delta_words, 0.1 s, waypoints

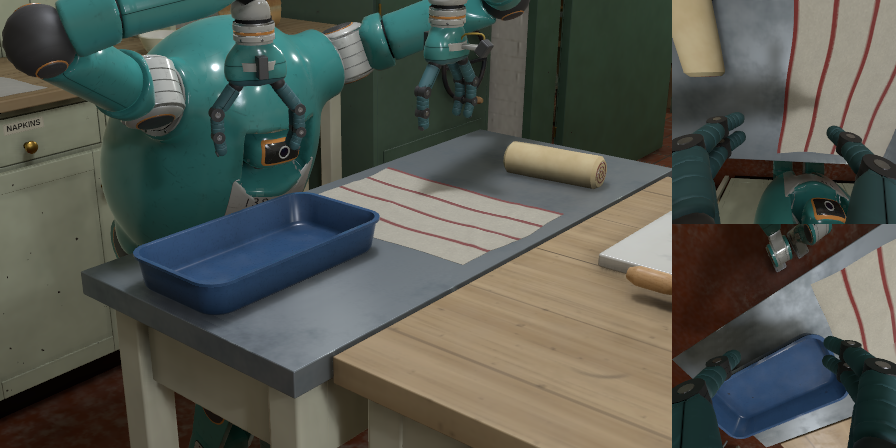R -120 387 1353, 0 100 -1, 94 0 33, 91, tips 0 -57 146, 12 51 147, -12 51 147. L 174 398 1544, 0 100 0, -67 0 -74, 91, tips 0 57 146, 12 -51 147, -12 -51 147. Base. Camera 521, -1 36 93, 100 2 0

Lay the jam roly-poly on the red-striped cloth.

R right 14 down 12 away 20 cw 16 close 15t500510500i500494500m500494500 L right 51 down 2 away 5 cw 2 close 14t500491500i500507500m500507500 B500500500
